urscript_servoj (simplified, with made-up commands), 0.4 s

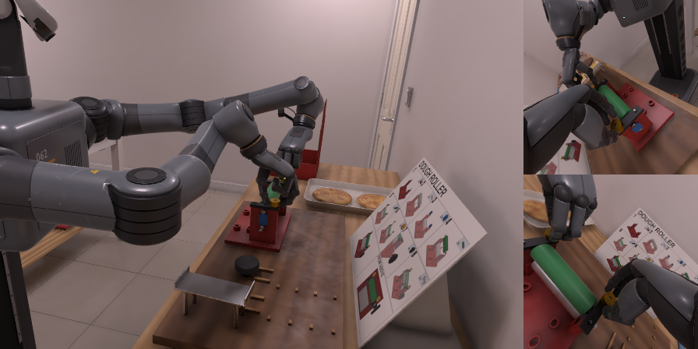R joints 84 29 -68 99 51 -89 83, 584 102 154, 0 0 -100, 100 4 0, 23, tips 12 26 123, 25 65 124, 6 66 124, -14 42 57. L joints 73 52 -40 57 112 -111 -85, 623 271 167, 0 0 -100, 41 91 0, 18, tips 11 -29 123, 25 -67 125, 6 -60 123, -14 -43 56. Torso joints 599. Camera 522 -720 509, 3 94 -33, 100 -1 7
right: servoj([1.4592, 0.5008, -1.1885, 1.7363, 0.8923, -1.5603, 1.4451])
right: rq_move(195)
right: set_thumb([0.012, 0.026, 0.123])
right: set_index([0.025, 0.065, 0.124])
right: set_middle([0.006, 0.066, 0.124])
right: set_ring([-0.014, 0.042, 0.057])
left: servoj([1.2826, 0.9034, -0.7067, 0.9942, 1.9538, -1.9357, -1.4824])
left: rq_move(208)
left: set_thumb([0.011, -0.029, 0.123])
left: set_index([0.025, -0.067, 0.125])
left: set_middle([0.006, -0.060, 0.123])
left: set_ring([-0.014, -0.043, 0.056])
set_torso([0.599])

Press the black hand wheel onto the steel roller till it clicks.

right: servoj([1.3937, 0.6294, -1.1323, 1.7981, 1.0239, -1.2400, 0.9043])
right: rq_move(168)
right: set_thumb([0.016, 0.021, 0.123])
right: set_index([0.026, 0.071, 0.125])
right: set_middle([0.006, 0.071, 0.125])
right: set_ring([-0.013, 0.040, 0.065])
left: servoj([1.1589, 1.1097, -0.6322, 1.2499, 2.1425, -1.7265, -1.1641])
left: rq_move(138)
left: set_thumb([0.016, -0.016, 0.123])
left: set_index([0.026, -0.077, 0.124])
left: set_middle([0.006, -0.077, 0.124])
left: set_ring([-0.013, -0.041, 0.064])
